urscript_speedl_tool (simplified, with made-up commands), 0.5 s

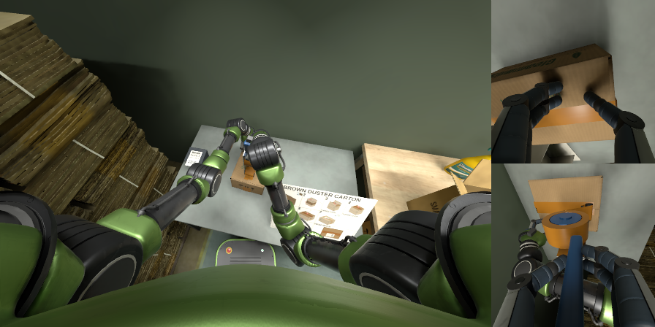R 24 563 386, -20 92 34, -27 28 -92, 16, tips 0 -14 143, 12 20 147, -12 18 147. L 21 820 580, 10 99 -13, 62 4 78, 30, tips 0 24 146, 12 -23 146, -12 -23 147. Base. Head 0 60. Camera 963, 0 87 50, 100 0 0

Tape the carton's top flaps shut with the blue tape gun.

right: speedl(in_tool([0.003, 0.012, 0.018, 0.08, -0.01, -0.02]), a=5)
right: rq_move(252)
right: set_thumb([0.000, -0.006, 0.006])
right: set_index([0.000, 0.004, 0.002])
right: set_middle([0.000, 0.004, 0.002])
left: speedl(in_tool([0.000, 0.000, 0.000, 0.00, 0.00, 0.00]), a=5)
left: rq_move(180)
left: set_thumb([0.000, 0.000, 0.000])
left: set_index([0.000, 0.000, 0.000])
left: set_middle([0.000, 0.000, 0.000])
set_base([0.000, 0.000, 0.000])
set_head([0.00, 0.00])
